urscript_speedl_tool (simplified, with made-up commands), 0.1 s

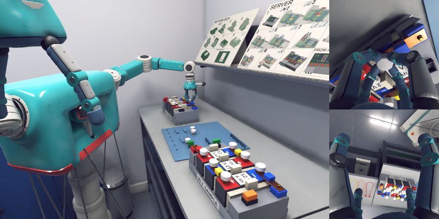R -148 66 207, -1 100 0, 27 0 96, 126, tips 0 -73 123, 72 0 123, 0 72 123, -72 0 123. L 149 352 1190, 1 100 0, 44 0 -90, 19, tips 0 15 122, 14 0 122, 0 -17 122, -18 0 122. Base. Camera 1341, -2 32 95, 100 7 0

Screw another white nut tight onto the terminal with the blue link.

right: speedl(in_tool([0.000, 0.000, 0.000, 0.00, 0.00, 0.00]), a=5)
right: rq_move(0)
right: set_thumb([0.000, 0.000, 0.000])
right: set_index([0.000, 0.000, 0.000])
right: set_middle([0.000, 0.000, 0.000])
right: set_ring([0.000, 0.000, 0.000])
left: speedl(in_tool([0.000, 0.000, 0.000, 0.02, 0.00, 2.05]), a=5)
left: rq_move(246)
left: set_thumb([0.000, 0.000, 0.000])
left: set_index([0.000, 0.000, 0.000])
left: set_middle([0.000, 0.000, 0.000])
left: set_ring([0.000, 0.000, 0.000])
set_base([0.000, 0.000, 0.00])
